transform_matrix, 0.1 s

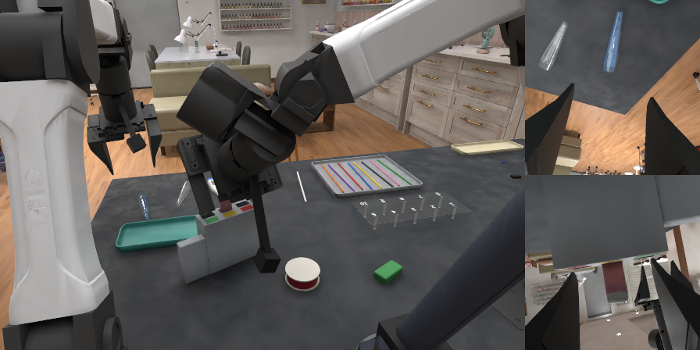R 282 117 104, 79 21 -57, -27 96 -1, 75. L 483 264 106, 31 1 -95, -9 100 -2, 75. Camera -164 184 367, 87 -24 -43, -28 -96 -3
right matrix: -0.550 -0.269 0.791 0.282 -0.162 0.963 0.215 0.117 -0.819 -0.010 -0.573 0.104; gripper: 0.075
left matrix: -0.946 -0.086 0.314 0.483 -0.087 0.996 0.009 0.264 -0.313 -0.018 -0.950 0.106; gripper: 0.075

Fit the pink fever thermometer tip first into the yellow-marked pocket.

right matrix: -0.555 -0.269 0.787 0.271 -0.163 0.963 0.214 0.113 -0.816 -0.010 -0.578 0.112
left matrix: -0.946 -0.085 0.314 0.483 -0.086 0.996 0.009 0.264 -0.314 -0.018 -0.949 0.105
